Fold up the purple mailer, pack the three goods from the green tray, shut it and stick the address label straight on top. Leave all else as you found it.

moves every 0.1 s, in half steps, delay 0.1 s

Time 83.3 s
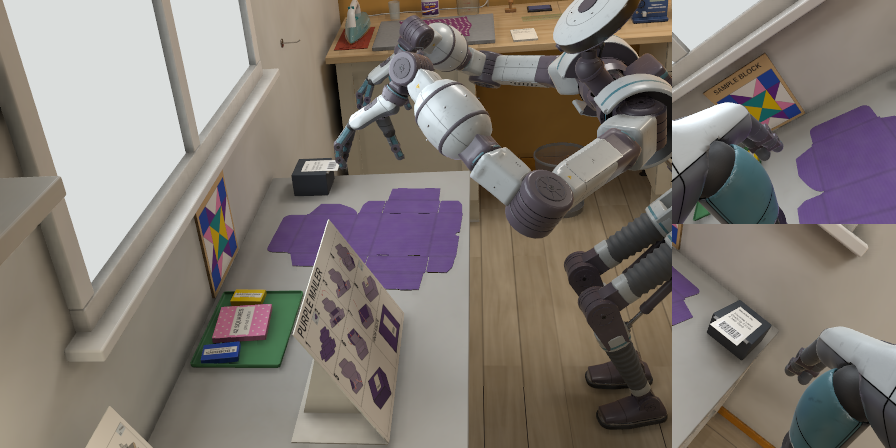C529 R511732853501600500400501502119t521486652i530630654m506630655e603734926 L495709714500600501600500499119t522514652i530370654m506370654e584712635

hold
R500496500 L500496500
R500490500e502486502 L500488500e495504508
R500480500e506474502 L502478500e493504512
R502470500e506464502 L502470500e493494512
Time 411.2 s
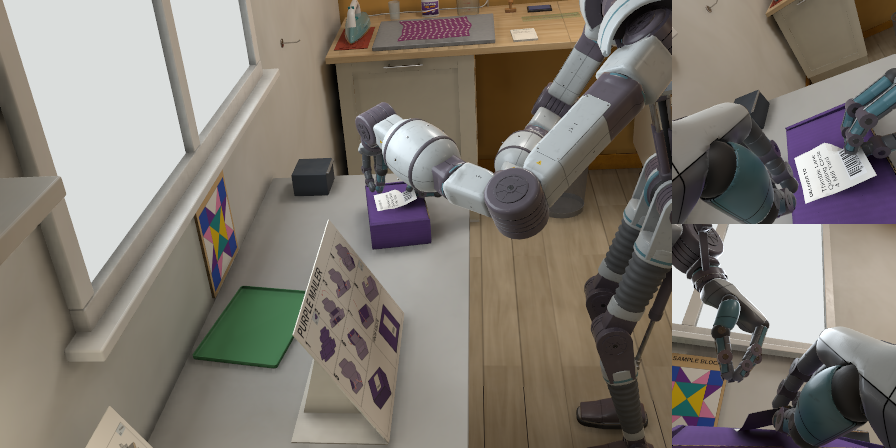C529 R523755748408536484461415535000t522555651i530571653m506565653e642741844 L498739731500600500528500404000t521451653i530436655m506437654e568700616

Rt499500500i499499500
L500502502
R500502500500502500500 L504516518
L506530536500498498500
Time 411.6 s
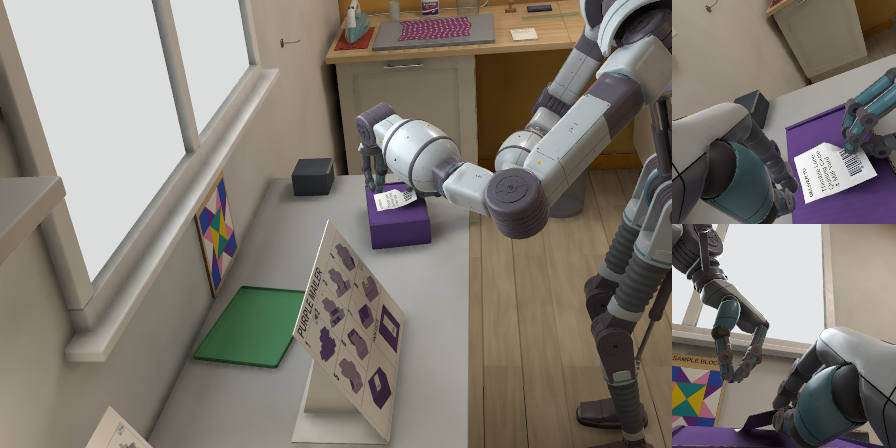C529 R524755748408536484461415535000t522554652i529571654m506565654e642741844 L498739732500600500528500404000t521451653i530436655m506437654e568700616

R502502502500504500500 L509538545
R500500502500504500500 L507536545500498500500
R502500500500504500500 L509538543500498502500
R502498500500504500500 L509536539
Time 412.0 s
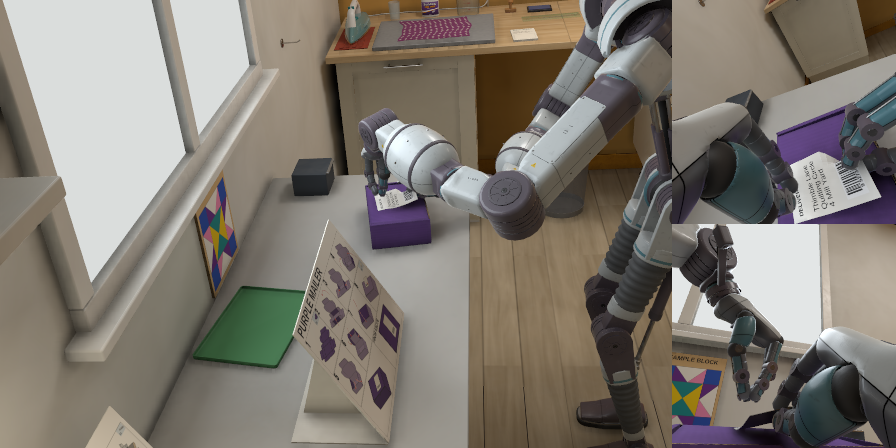C529 R524755748408536487462415536000t522554652i529571654m506565654e643742843 L500747741501600500529500404000t521451653i530436655m506437654e567704622

L505530528
L502522514
L501520506
L500518504
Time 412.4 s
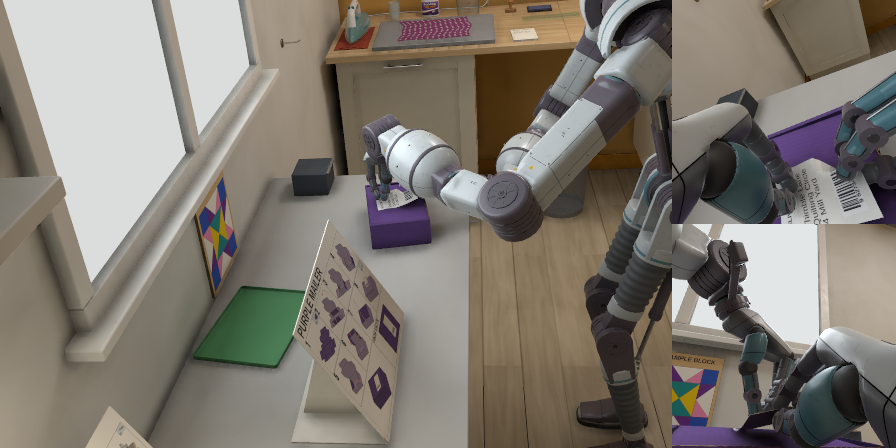C529 R524755749407536488462415537000t522554652i529571654m506565654e643743842 L501753746500600500530500405000t521451653i530436655m506437654e567708627

L500514502
L500510500
L500510500
R500502500 L500510500
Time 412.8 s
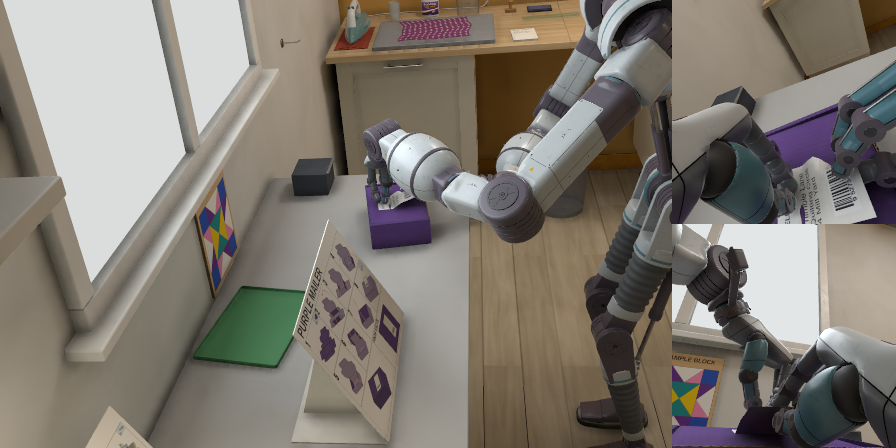C529 R524755749407536488462415537000t522554652i529572654m506565654e643742842 L501756747500600500530500405000t521451653i530436655m506437654e568709627

Rt500502499
Ri500497499 L500510498
Rt500503499 Lt502492498i499506498m501501500e498496498
Rt500504499i500496499 Lt502486495i499509496m501503498
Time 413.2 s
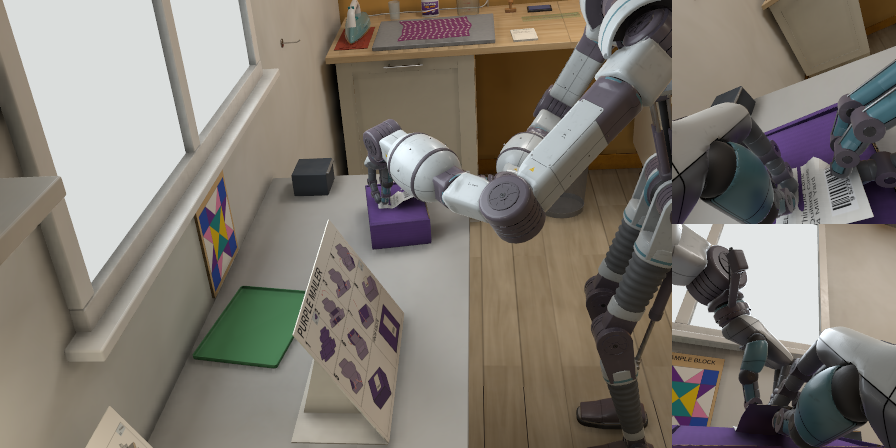C529 R524755748407536488463415537000t522554652i529573654m506565654e643742842 L501756747500600500530500405000t521450653i530436654m506437654e568709628

Rt500505499i500495499 Lt502484495i499511496m501504498
hold
Rm500498499 L498506500m500503499
L498498500
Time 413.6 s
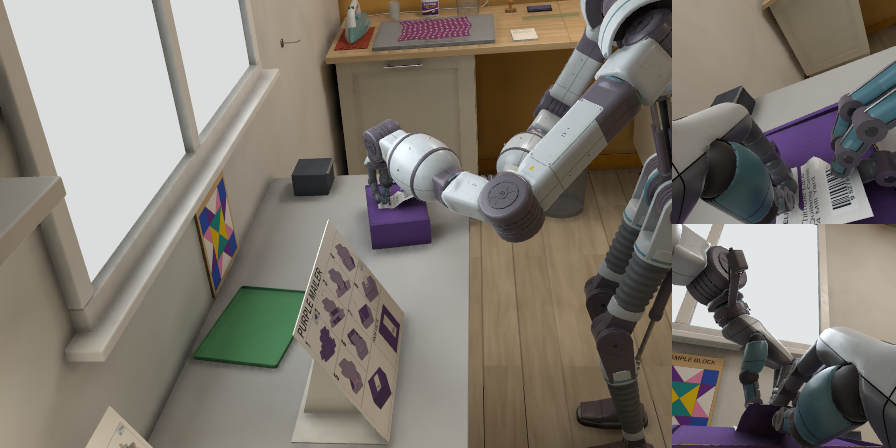C529 R524755748407536488462415537000t522555652i530573654m506565654e643742842 L501756746500600500530500405000t521449652i530437654m506438653e568708627

Ri500494498 L502488500
L514486500t503486495
Rt500504498 L529492503i499510496
Rt500502499i500498500m500498500 L532502502
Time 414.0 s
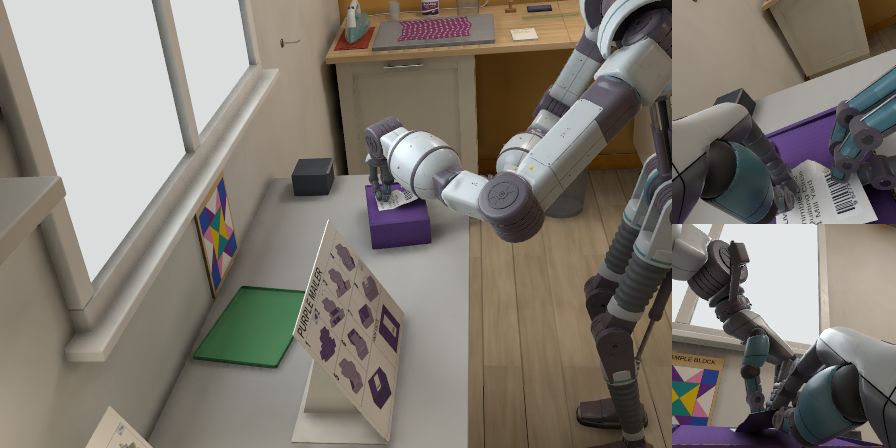C529 R524755748407536488462415537000t522555652i530571654m506565654e643743842 L502754746500600500530500405000t520448652i530437655m506438653e568708626

L524508501
Rm500499500 L514512500
L506518499
Rt500503499i500497499 L504524500
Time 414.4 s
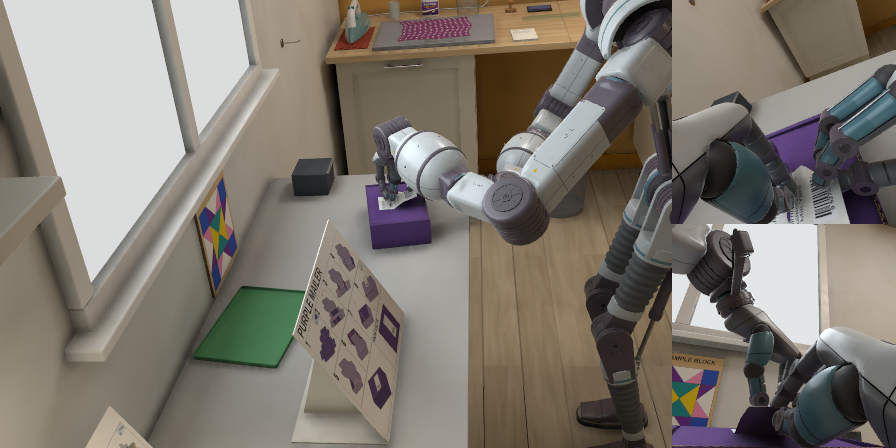C529 R524755748407536488463415537000t522555652i530571654m506564654e643742842 L507754747499600501530501405000t520448652i529436655m506438653e570709625

Rt499504499 L504528500t502493498i501505498m500501500
Ri499496498 L504534500t501500500i501500500m500498501
Rt499505498m500499499 L506538497t501500499i502499500
Ri499495498 L508538497
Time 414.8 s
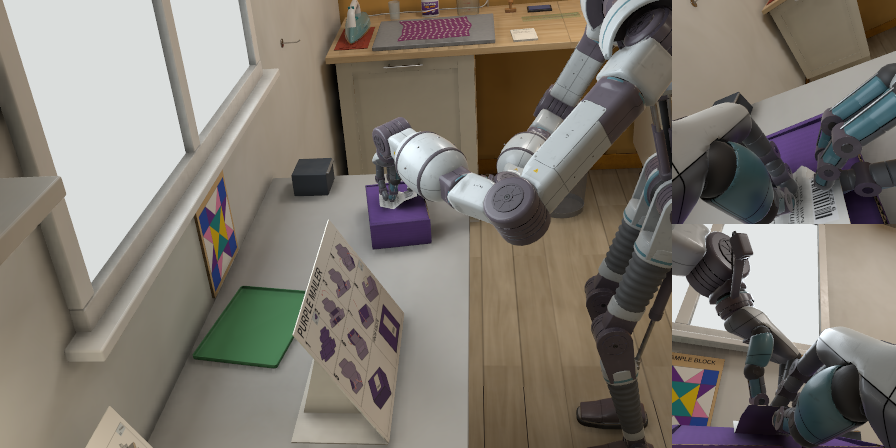C529 R525755748407536488462415537000t522556652i530572654m506564654e643742842 L506754747499600502530502405000t520451653i529438654m506438654e570709625

Lt501498499
Lt501498499
Rm500498500 Lt501498499i501497501
hold
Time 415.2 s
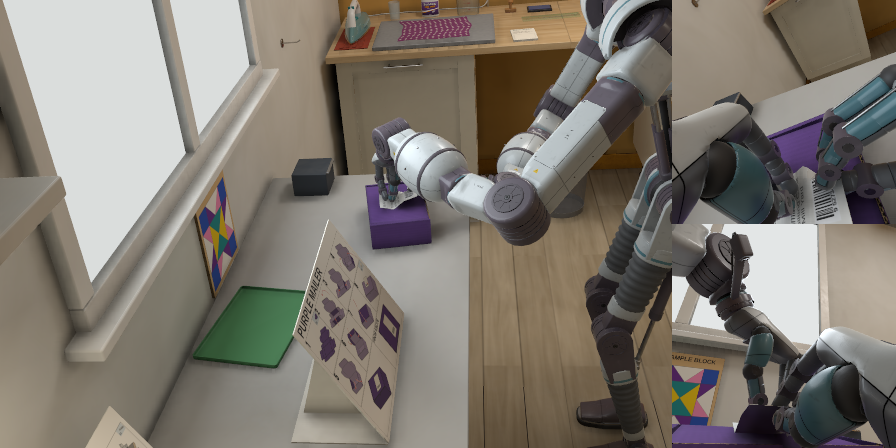C529 R525755748407536488462415537000t522556651i530572654m506564653e643742842 L506755748499600502530502405000t520452652i530439653m506437654e570709625

Lt501498499
R494498503t499503499i500496499
R494496503t500501500i500499500m500500499
R492494503t500499500i500501500m500501500
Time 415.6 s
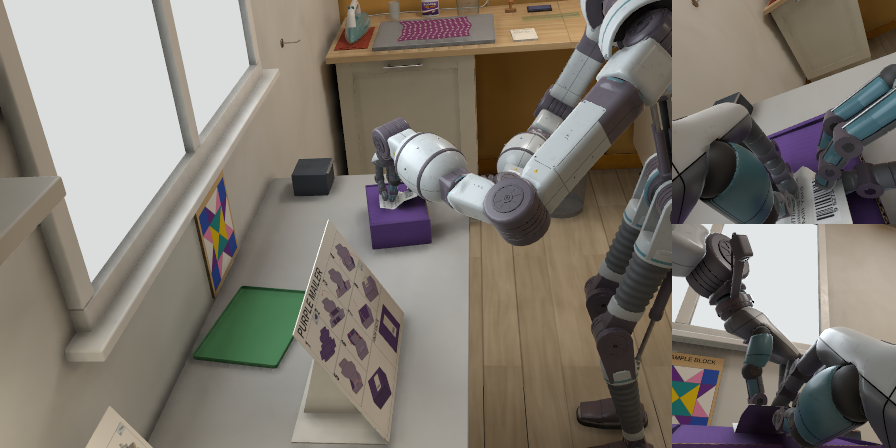C529 R525755748407536488462415537000t522556651i530572654m506564654e643743842 L506755748499600502530502405000t520452652i530439653m506437654e570710625

R493492505
R491490505t500499500i500501500m500502501
R491492505i500502500m500502500
R494492503t499498500i500503500m500504500 Lt501499500
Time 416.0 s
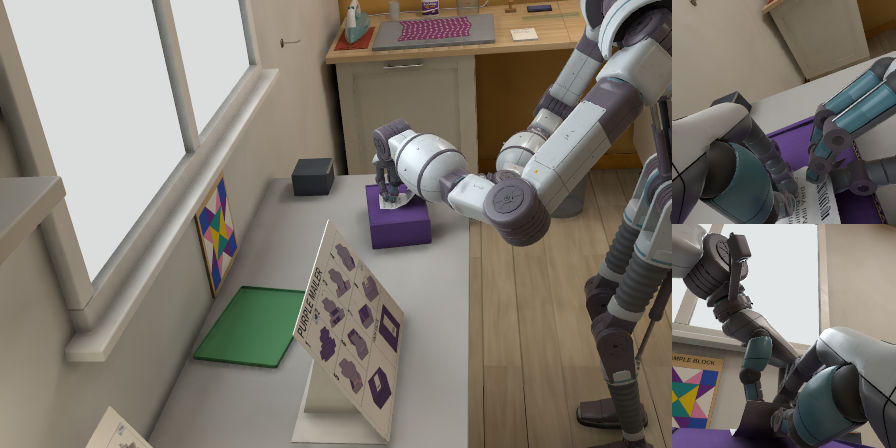C529 R524754749407536488462415537000t523552653i530573654m506566654e643742843 L507756747500600502530502405000t520452652i531438653m506437654e570710625

R504492502t499494499i500508500m500510500 Lt501493498i500501500m500502499
R510494501t500491498i500508500m500511500 Lt502487496i499505498m500504498
R512498503t500491498i500505500m500508500 Lt503485495i499507497
R514498502t499492499i500501500
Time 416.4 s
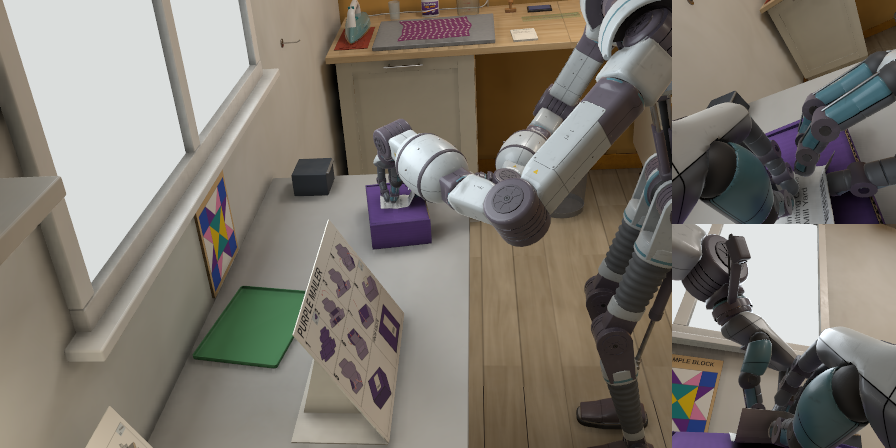C529 R524753749407536488463415537014t522543653i530580654m506574654e643742843 L507756747500600501530501405000t519451651i531439653m506438654e570710625

R514498500i500498500 Lt503486496
R512498501
R516498500t501505499i500497500 Li499507497
R518498500t501507499i500497500e505496509 Lt503486496
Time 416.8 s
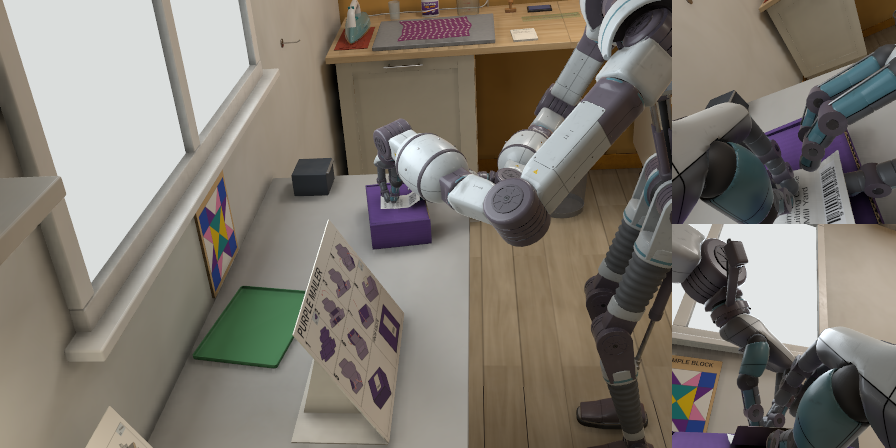C529 R526753750407535488463415537027t520531653i530580654m506578654e644742843 L507756747500600501530501405000t519449651i531438653m506438653e570710625

R520498500t502509499 Li498508497
R518496500t503509499
R516496500t503510499
R518496500t503511499
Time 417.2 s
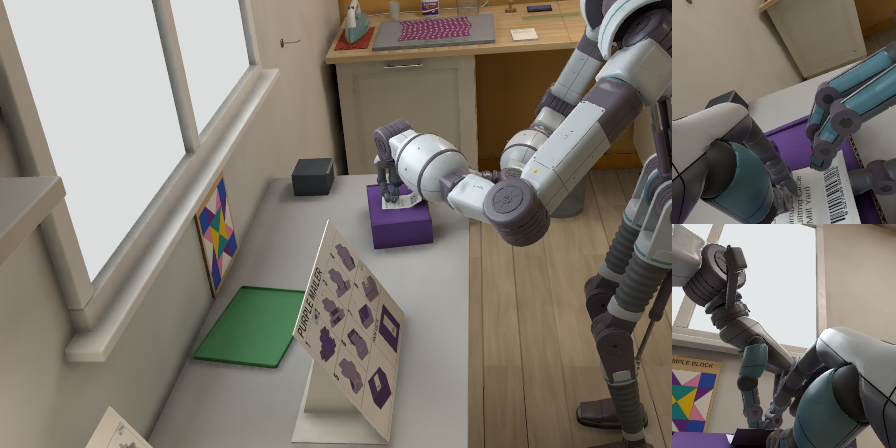C529 R528753750407535488463415537025t520532654i530577654m506578654e645742844 L507756747500600500530500404000t519448652i529438654m506438654e570710625

R516496500t503512498
Rt503512498
Rt503512497
Rt503512497
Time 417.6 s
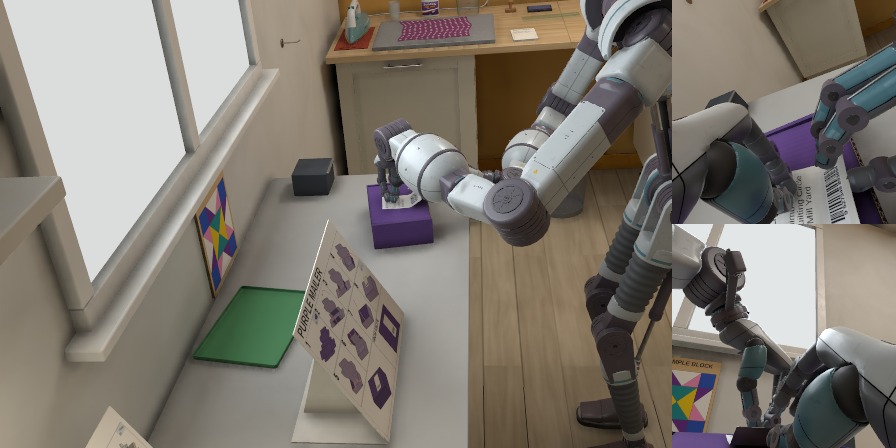C529 R529753750407535488463415537021t521536654i530577654m506578654e646742845 L508756747500600500530500404000t519448652i529438654m506438654e570710625

hold
hold
R510498501 L498526496
R512496501t502509497
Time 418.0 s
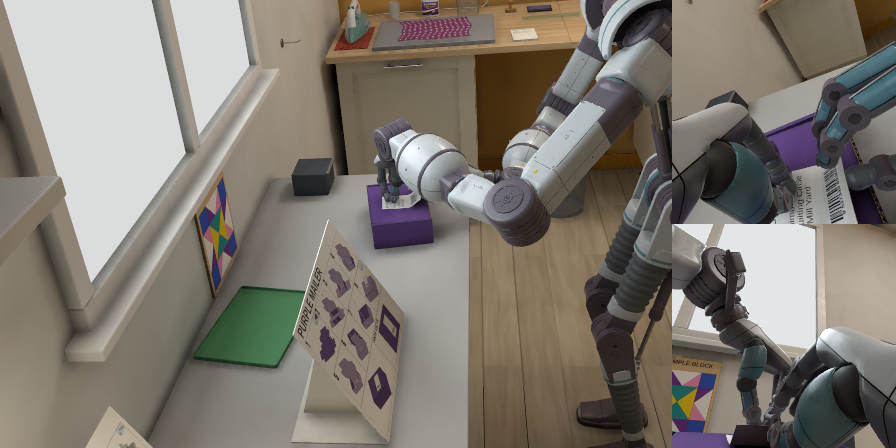C529 R530752750407535488463415537018t522539654i530577654m506578654e646742845 L508756747500600501530500404000t519448652i529438654m506438654e570710625

R514498500t500502499 L498528496
R508502501t498494501
R504502502t498492502
R502502502 L498530496
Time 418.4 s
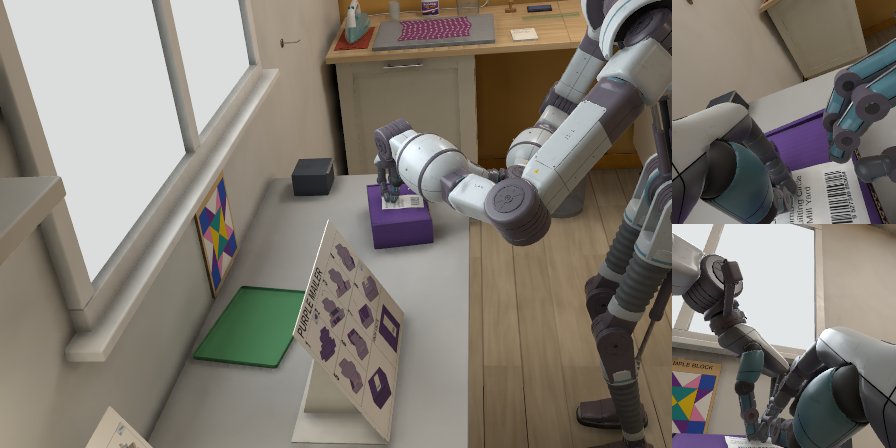C529 R533752750407536488463415537014t522543652i530577654m506578654e648741846 L507756747500600501530501405000t519448652i529438654m506438654e570710625

hold
R498502500
hold
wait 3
R492504501
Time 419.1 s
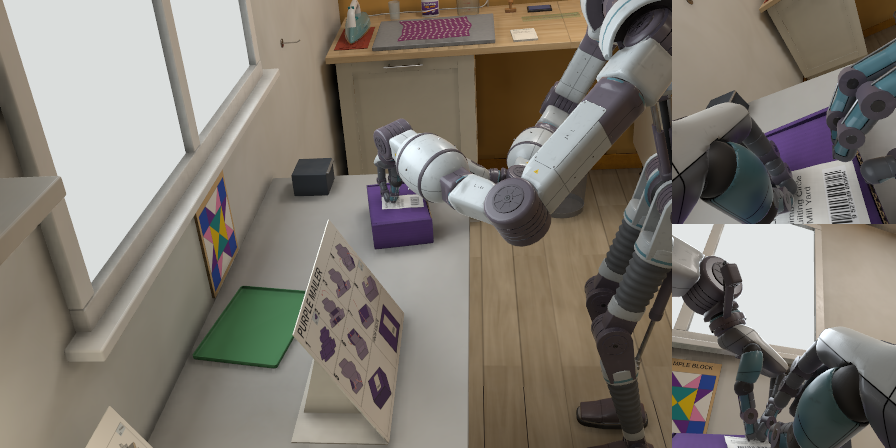C529 R534752750407536488463415537018t522539653i530577654m506578654e648741846 L507756747500600501530501405000t519448652i529438654m506438654e570710625

R492506501
hold
hold
hold
Re483490506
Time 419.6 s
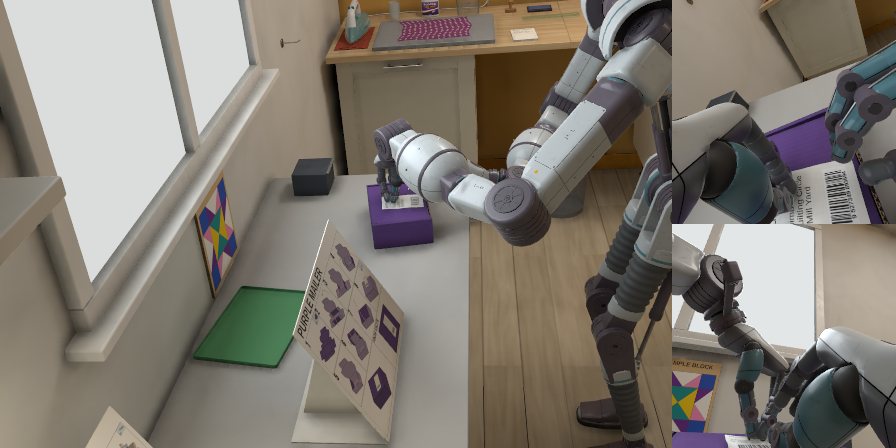C529 R533752750407536488463415537018t522539653i530577654m506578654e648741846 L507756747500600501530501405000t519448652i529438654m506438654e570710625

Re463480514
R494502501e452474518
Re450472518
R494502499500500498500e450470516
